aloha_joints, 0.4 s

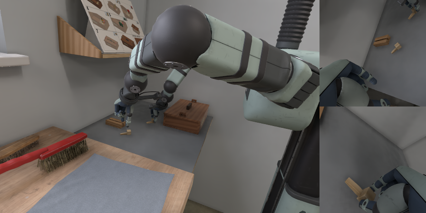R joints 107 -6 15 88 40 7 45, 559 -201 835, 0 -1 -100, 74 -67 0, 5, tips 13 27 104, 13 53 105, 5 37 57, -8 34 51. L joints 111 49 59 109 37 6 -67, 526 167 971, 1 -1 -100, -82 58 -1, 20, tips 13 -17 104, 13 -62 105, 5 -36 62, -8 -34 56. Torso joints 774. Base. Camera 192 710 1259, 33 -89 -32, -92 -38 10
[1.945, 0.857, 1.032, 1.900, 0.652, 0.110, -1.175, 0.25, 0.013, -0.017, 0.104, 0.013, -0.062, 0.105, 0.005, -0.036, 0.062, -0.008, -0.034, 0.056, 1.876, -0.106, 0.257, 1.537, 0.697, 0.121, 0.780, 0.06, 0.013, 0.027, 0.104, 0.013, 0.053, 0.105, 0.005, 0.037, 0.057, -0.008, 0.034, 0.051, 0.774, 0.000, 0.000, 0.000]

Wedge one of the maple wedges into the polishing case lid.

[1.946, 0.856, 1.033, 1.901, 0.653, 0.111, -1.173, 0.25, 0.013, -0.017, 0.105, 0.012, -0.063, 0.105, 0.005, -0.037, 0.062, -0.008, -0.034, 0.056, 2.219, 0.020, 0.250, 1.908, 0.599, 0.200, 0.617, 0.00, 0.017, 0.060, 0.086, 0.020, 0.018, 0.085, 0.005, 0.037, 0.055, -0.008, 0.035, 0.048, 0.774, 0.000, 0.000, 0.000]
